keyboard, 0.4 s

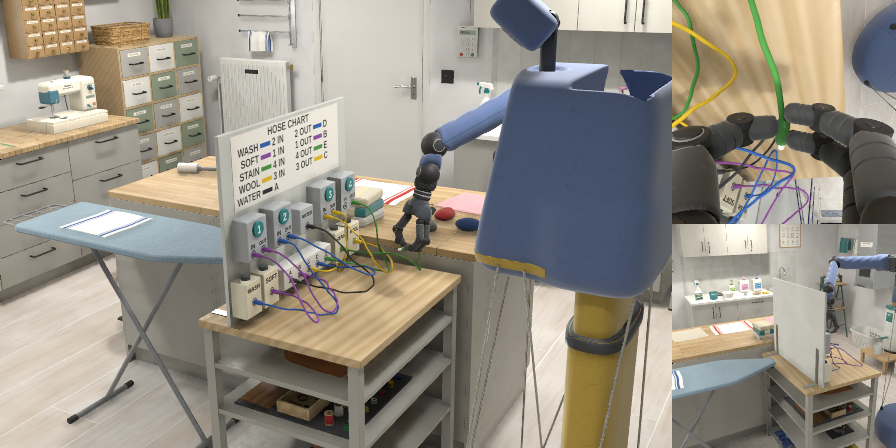R 213 972 2610, -28 95 -15, 61 6 -79, 5, tips 0 -16 159, 15 9 162, -15 14 160. Base. Camera 1134, -1 32 95, 100 2 0

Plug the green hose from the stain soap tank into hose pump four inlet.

> a5 r45 w45 k2 e21 j5 x5
